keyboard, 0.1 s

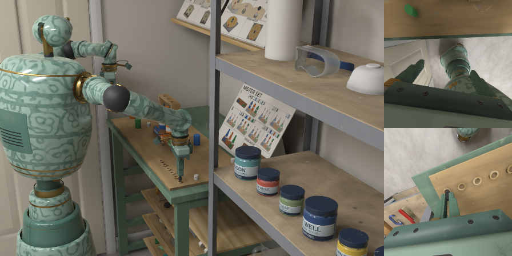R -45 817 1723, 0 100 2, -27 -2 96, 7. L -362 642 2140, 0 100 0, 14 0 -99, 110. Base. Camera 873, 0 35 94, 100 0 0

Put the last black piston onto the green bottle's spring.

R> r12 w14 x6
